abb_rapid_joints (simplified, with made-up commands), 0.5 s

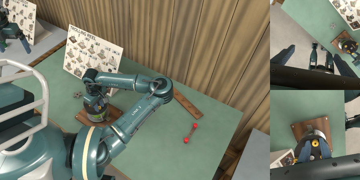R joints 106 43 -102 124 -81 82 -161, 357 -137 147, 0 0 -100, -87 49 0, 25. L joints 147 33 -122 81 -46 102 -140, 438 208 415, 0 0 -100, 0 -100 0, 110. Torso joints 373. Base. Camera -223 -403 990, 64 9 -77, 11 -99 -3
T_ROB_R: MoveAbsJ [106.1,42.9,-102.3,124.1,-81.0,82.5,-161.1], v10, fine, tool0;
T_ROB_R: g_MoveTo 25.0;
T_ROB_L: MoveAbsJ [147.0,32.9,-121.8,81.4,-45.6,101.8,-140.3], v10, fine, tool0;
T_ROB_L: g_MoveTo 110.0;
Set_torso [373.0];
Set_base [0.0,0.0,0.0];

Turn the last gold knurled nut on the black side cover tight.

T_ROB_R: MoveAbsJ [107.9,42.6,-104.2,124.1,-80.2,81.2,-130.3], v20, fine, tool0;
T_ROB_R: g_MoveTo 11.7;
T_ROB_L: MoveAbsJ [147.0,32.9,-121.8,81.3,-45.6,101.9,-140.3], v10, fine, tool0;
Set_base [0.1,-0.1,0.0];
